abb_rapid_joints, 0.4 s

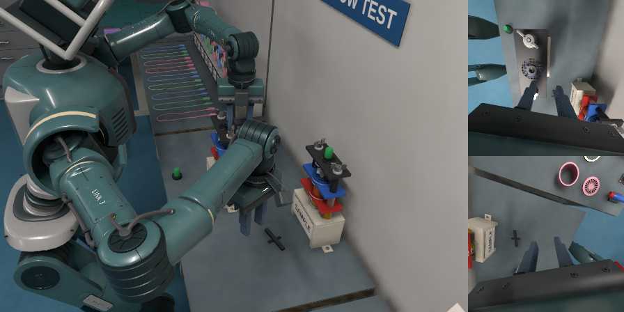R joints 112 75 -103 120 -81 95 -76, 369 -330 196, 0 0 -100, -87 -50 0, 32. L joints 111 9 -95 87 -69 90 -26, 425 -31 251, 0 0 -100, 98 -22 0, 36. Torso joints 327. Base. Camera 159 -887 790, 23 78 -58, 96 -27 3
T_ROB_R: MoveAbsJ [112.4,75.3,-102.9,119.9,-80.9,94.9,-75.7], vmax, fine, tool0;
T_ROB_R: g_MoveTo 32.4;
T_ROB_L: MoveAbsJ [111.4,8.9,-95.1,86.7,-68.6,89.7,-25.7], vmax, fine, tool0;
T_ROB_L: g_MoveTo 36.4;
Set_torso [327.1];
Set_base [0.0,0.0,0.0];

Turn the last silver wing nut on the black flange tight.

T_ROB_R: MoveAbsJ [112.4,75.2,-102.8,119.9,-80.8,95.0,-75.7], vmax, fine, tool0;
T_ROB_L: MoveAbsJ [112.5,1.6,-97.0,78.3,-66.8,89.0,-17.8], vmax, fine, tool0;
T_ROB_L: g_MoveTo 35.8;
Set_base [0.0,-0.1,0.0];
